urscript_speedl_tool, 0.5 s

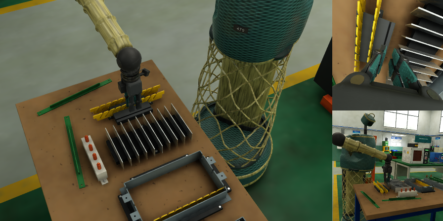R -128 1073 962, 0 100 -2, 45 -2 -89, 18. Base. Camera 1166, 0 76 65, 100 0 0

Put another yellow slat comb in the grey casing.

speedl(in_tool([0.002, -0.097, 0.040, 0.00, 0.00, 0.00]), a=5)
rq_move(213)
set_base([0.000, 0.000, 0.000])
